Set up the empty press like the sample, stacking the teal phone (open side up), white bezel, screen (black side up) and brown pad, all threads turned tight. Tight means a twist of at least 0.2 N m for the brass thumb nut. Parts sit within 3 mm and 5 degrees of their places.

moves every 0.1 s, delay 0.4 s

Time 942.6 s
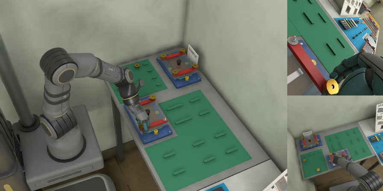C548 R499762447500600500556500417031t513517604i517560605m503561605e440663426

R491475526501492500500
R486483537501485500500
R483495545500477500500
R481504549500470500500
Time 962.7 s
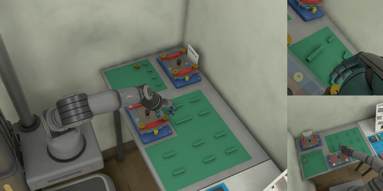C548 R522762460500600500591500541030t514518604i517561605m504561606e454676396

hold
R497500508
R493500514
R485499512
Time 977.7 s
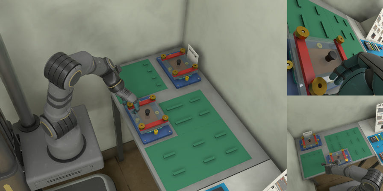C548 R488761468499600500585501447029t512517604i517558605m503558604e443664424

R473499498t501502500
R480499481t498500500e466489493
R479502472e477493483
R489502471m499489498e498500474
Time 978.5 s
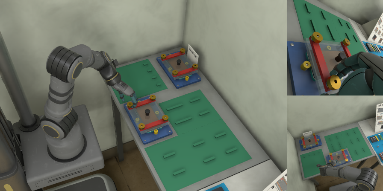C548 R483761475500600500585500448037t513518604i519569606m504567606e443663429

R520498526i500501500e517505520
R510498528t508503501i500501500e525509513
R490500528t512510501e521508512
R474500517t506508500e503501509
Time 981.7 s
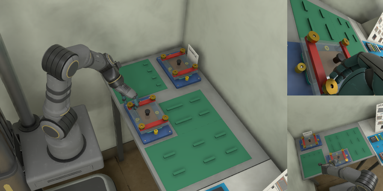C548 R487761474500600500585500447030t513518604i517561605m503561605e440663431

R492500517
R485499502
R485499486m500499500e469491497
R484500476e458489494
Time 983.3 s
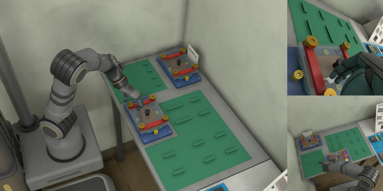C548 R491761475499600500585500448039t507509604i517561605m503561605e447665427

R479501472e474491485
R488501478i500499500m499489498e484495487
R505501486i499490499m499491498e490498497
R517501498i499489499m500498499e493499508
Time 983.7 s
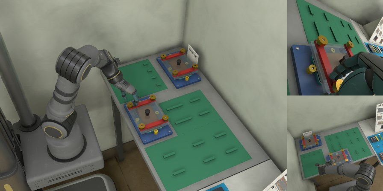C548 R485761479500600500585500448034t514518605i517561605m505569607e449666431

R518500506i500492499m500501500e496500514
R511499508i500499500e498500512
R506499505i500502500e499500507
hold
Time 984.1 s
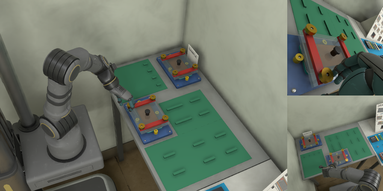C548 R483762472500600500585500447030t513518605i518563605m503559605e442663427

R501500500
hold
hold
R499499498
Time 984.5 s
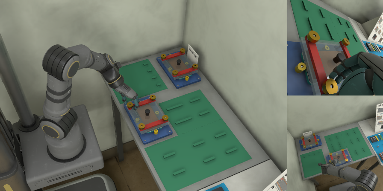C548 R487762474500600500585500447030t513518605i518560605m503561605e441663431

R495500492e459496515
R493501484e431498526
R500500480e438501523
R510499482e472502510
R515499497e524499491
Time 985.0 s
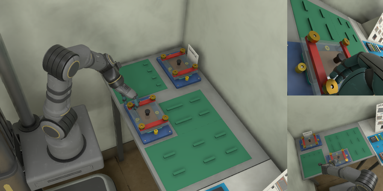C548 R487762474500600500585500447030t513518605i518561605m503561605e440663431

R516500513
R518499525
R518499527t504500500
R501499529t512504500
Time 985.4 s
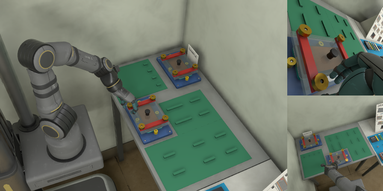C548 R486762468500600500585500447030t513518605i518561605m503561605e422663438

R481500526t515511500
R472500509t506506499e494498504
R476499489t500502500e466490501
R482500477t498500500e429487510
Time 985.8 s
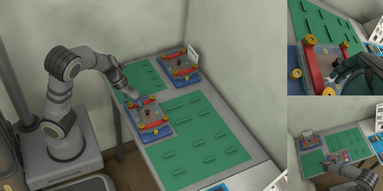C548 R491762474499600500585501448040t502508604i518561605m503561605e445664430

R481502472499501501500m498493499e406493523
R489502473m497487498e417501524
R510501469m498486497
R526500479i496488499m499496499
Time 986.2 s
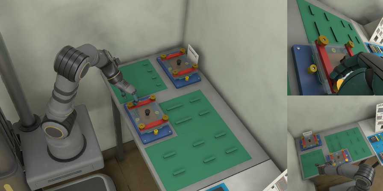C548 R485761479500600501585500448033t515518604i518561605m506567606e446664431

R528499497i499496500m500501500
R520499514i500499500e574500472
R518498524501500499500e584508471
R518500524i500501500m500501500
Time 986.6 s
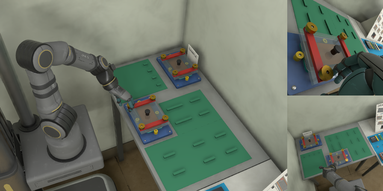C548 R482762470500600500585500448031t513518604i518564605m504560605e419663438

R505500519t513503501i500501500
R490499512t520508502
R484500499t517513500
R486500491t504504500
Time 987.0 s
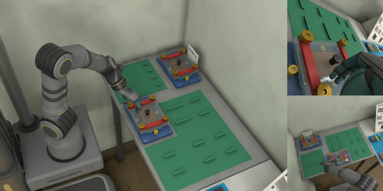C548 R490762471499600500585501448033t501515603i517560605m504560605e440663431

R493500492t499500500
R498500495
Rt497498500
hold
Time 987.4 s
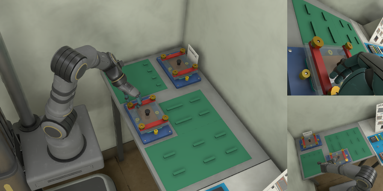C548 R488762476500600500585500448030t515518604i517561605m503561605e445664431

hold
R500490499499500500500t499496500i500504500m500504500
R500481499t500490500i500510500m500510500e431500528
R500481500e430503529
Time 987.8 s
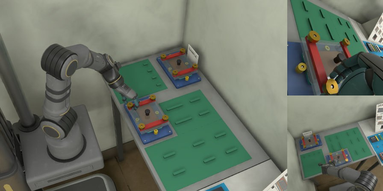C548 R487762474500600500585500447030t514518604i517561605m503561605e440663431

R501489502501500500500i500506500e459505518
Re488502505
hold
hold
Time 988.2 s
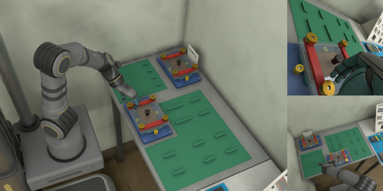C548 R487759473500600499585500447038t513514604i517565605m503565605e430662435

hold
Rt500499501i500502501m500497499
Rt499493501i498508501m500486493
Rt500487501i497514500m501469476
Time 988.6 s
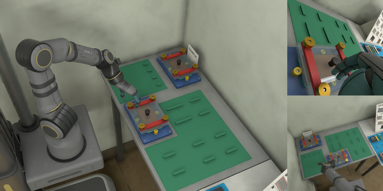C548 R487756474500600500585500447050t513508604i517571605m503571605e419663439

Rt500485499i496515498m501472466
Rt500488498m502481467
Rm501494480
Rt500497499
Rm500500496
Rt500502501i499498501m500500498
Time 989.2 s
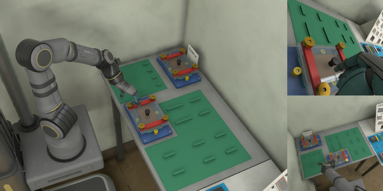C548 R487756474500600500585500447055t513496605i515585605m504543584e419663439

Rt500507501i499493501
Rt500513501i499489501
Ri500487501
Rt500509500i500488500
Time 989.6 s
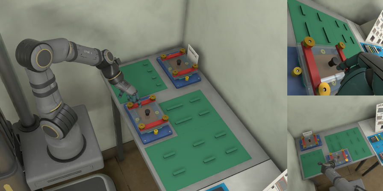C548 R487756474500600500585500447060t513490603i513588604m505537563e419663439

Rt500505499i500489500
Rt500503498i500490499
Rt500508500i500495500
Rt500503500i500499500
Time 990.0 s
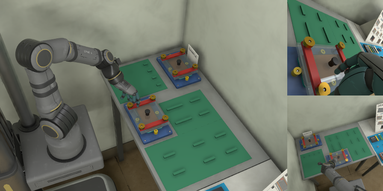C548 R487756474500600500585500447042t513502606i512575606m505537562e419663439

Rt500504500i500495500m500500499
Rt500499500i500498500m500499500
Rt500504500m500500501
Rt500505500m500500501
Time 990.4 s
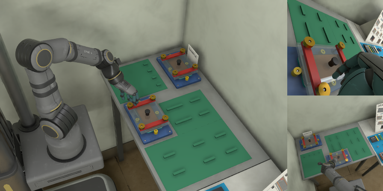C548 R487756474500600500585500447030t513508605i512565605m505537562e419663439

hold
Rt500502500i500498500
Rt500502500i500501500
R500501499500499500500i500501500
R500502499500494500500i500501500
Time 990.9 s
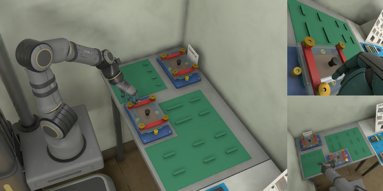C548 R487756474500600500585500447026t513512605i512563605m505536563e419663439

R501503499500486500500
R501502500500478500500
R501503500500472500500
R500503500500468500500
R501503500500470500500
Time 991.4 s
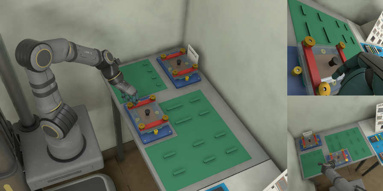C548 R486757474500600500586500449023t513515605i513564605m505536563e419663439

R502501501500478500500
hold
hold
R501500500
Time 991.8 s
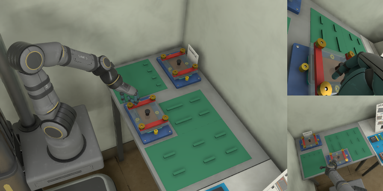C548 R487758474500600499598500478022t513515605i513564605m505536563e412664437

hold
hold
R502499501500496501500
hold
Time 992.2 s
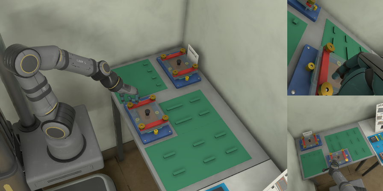C548 R487758474500600499600500498022t513515605i513564605m505536563e411664434

hold
hold
hold
hold
Re498504498
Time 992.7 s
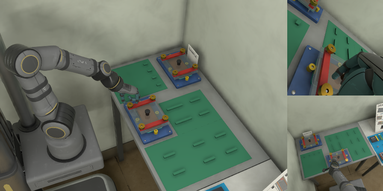C548 R487758475499600499600501501022t513515605i513564605m505536563e411664434

R501499500e495509495
Re493515492
Re491519491
R501499499e490522490
Re489525490
Re490527490
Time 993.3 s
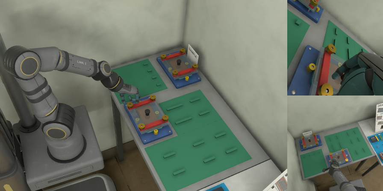C548 R487758475499600499600501501022t513515605i513564605m505536563e411665433

Re491527490
R501500500e492525491
Re493523493
Re495519495
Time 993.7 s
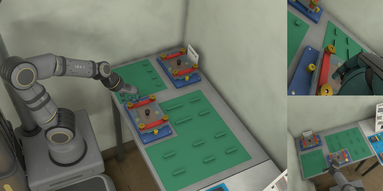C548 R487758475499600499600501501022t513515605i513564605m505536563e407673430

Re496515496
R501501499
hold
hold
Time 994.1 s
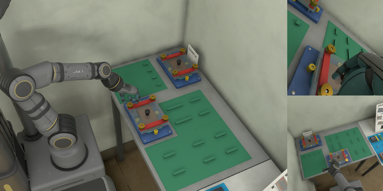C548 R487758475499600499600501501022t513515605i513564605m505536563e404682426

R501500500
hold
hold
hold
R500501498500492500500
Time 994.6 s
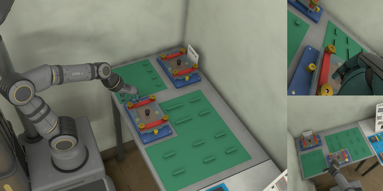C548 R487758475499600499600501501022t513515605i513564605m505536563e403686425

R499501497500484500500
R499501497500480500500
R500501498500481500500
R501501499501481500500
R501502499501481500500
